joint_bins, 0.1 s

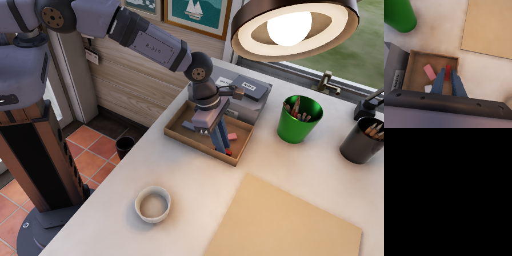R joints -72 73 45 -7 41 31, 288 639 24, 18 32 -93, 71 -69 -10, 21. Torso joints 829. Camera 734 365 599, -67 25 -70, 29 96 7

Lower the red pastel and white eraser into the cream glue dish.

128 128 129 128 127 128 42 128
